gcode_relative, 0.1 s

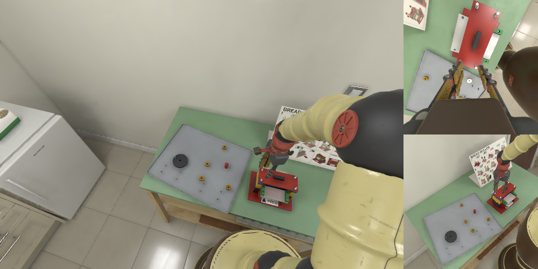R 425 -133 212, -1 -1 -100, -100 -4 1, 41. Base. Camera 52 185 974, 62 -4 -79, -6 -100 0

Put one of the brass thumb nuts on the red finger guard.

G91 G1 X2.9 Y12.8 Z-1.6 A-0.1 B0.0 C4.2 S41.5
